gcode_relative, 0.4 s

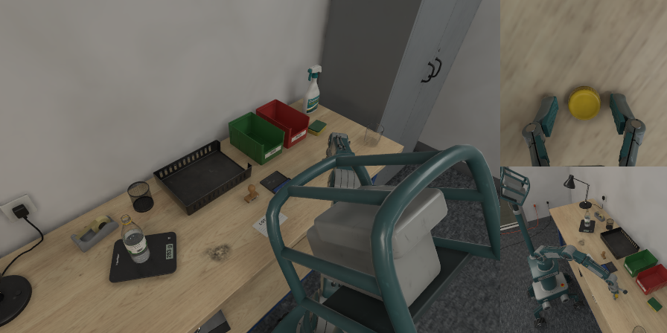R 448 -590 12, 20 -27 -94, -81 -59 0, 50. Base. Camera -91 416 996, 54 -50 -68, -68 -73 0

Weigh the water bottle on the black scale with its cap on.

G91 G1 X0.0 Y-0.2 Z0.0 A0.1 B0.1 C0.0 S28.9
